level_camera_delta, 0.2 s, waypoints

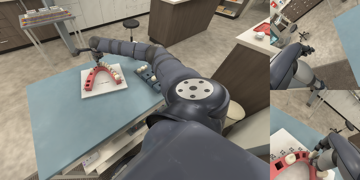R -259 491 618, 0 100 0, -44 0 90, 4, tips 16 33 124, 16 61 125, 6 45 62, -10 43 56, -22 42 51. L -470 253 -9, 0 100 0, 78 0 -62, 96, tips 15 12 123, 21 -106 124, 4 -106 125, -13 -107 122, -28 -104 102. Base. Head -52 52. Camera 564, 0 79 62, 100 0 0

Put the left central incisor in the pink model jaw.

R500505500500499499496t502513496i502487496m500500500r500500500l500500500 L500500500 B500500500 E501500
